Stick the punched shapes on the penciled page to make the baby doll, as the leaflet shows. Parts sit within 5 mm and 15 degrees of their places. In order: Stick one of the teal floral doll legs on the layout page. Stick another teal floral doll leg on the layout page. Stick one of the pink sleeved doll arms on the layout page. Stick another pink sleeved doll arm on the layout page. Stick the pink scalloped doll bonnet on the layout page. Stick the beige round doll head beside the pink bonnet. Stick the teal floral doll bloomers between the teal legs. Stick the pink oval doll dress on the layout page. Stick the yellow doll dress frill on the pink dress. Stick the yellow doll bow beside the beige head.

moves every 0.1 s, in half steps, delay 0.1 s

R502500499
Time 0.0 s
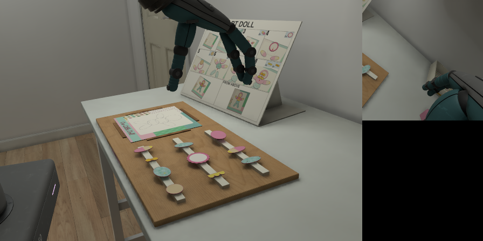C521 R510525355500600500597500522080t513490603i518589604m503590605e408471354

Rm500499500
Ri498500500m500484499
Ri496500500m500463488
Ri496500500m501452468
Ri497500500m502463463
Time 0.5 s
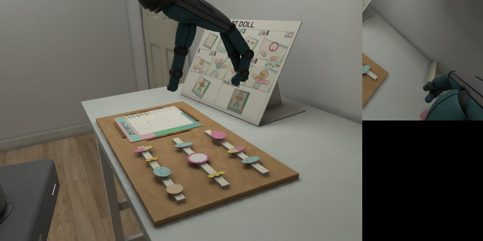C521 R510525355500600500597500522065t513490603i514589604m504546586e408471354

Rm502483472
hold
Rm500498494
Rm500500496
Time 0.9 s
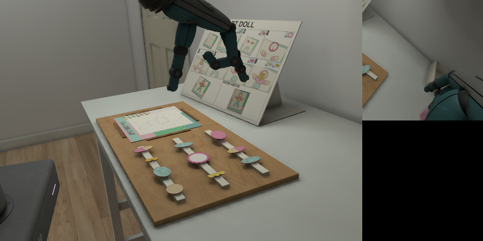C521 R510525355500600500597500522060t513490603i513589604m505537566e408471354

R500504500
R500512500e500514500
R502526499m500500499e500528500
R502542499e500542500
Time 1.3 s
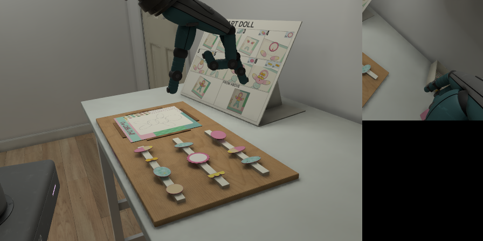C521 R510527355500600500597500522061t513489603i513589604m505537563e408473354

R502554499e500546500
R500558500e500548500
R500554500e500548500
R502550499e500548500
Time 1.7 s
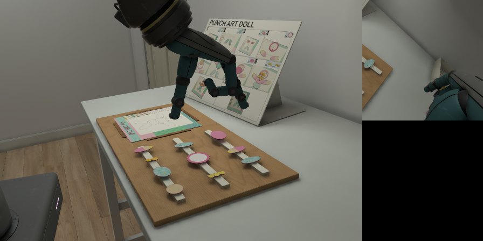C521 R510537355500600500598500522061t513489603i513589604m505537562e408481354

R502548499e500548500
R502548499e500548500
R500548500e500548500
R500548500e500548500
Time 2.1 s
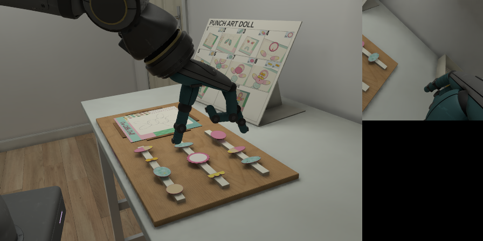C521 R510547355500600500597500522061t513489603i513589604m505537562e408490354

R502548499e500548500
R502546499e500548500
R502546499e500548500
R500546500e500548500
